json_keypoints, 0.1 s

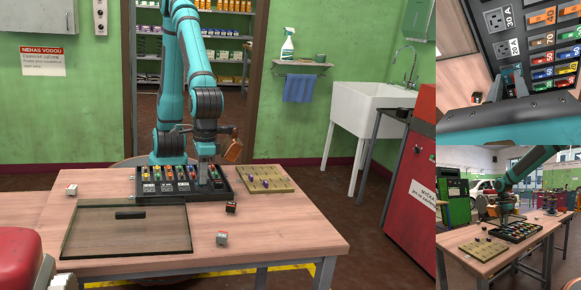R 602 -217 56, 0 0 -100, -90 44 0, 24. Camera 1367 -803 532, -72 60 -36, 62 78 7
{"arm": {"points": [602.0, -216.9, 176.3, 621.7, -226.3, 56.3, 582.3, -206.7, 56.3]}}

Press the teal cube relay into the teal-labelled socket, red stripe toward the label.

{"arm": {"points": [602.0, -217.1, 167.3, 610.9, -221.2, 47.3, 592.9, -212.3, 47.3]}}
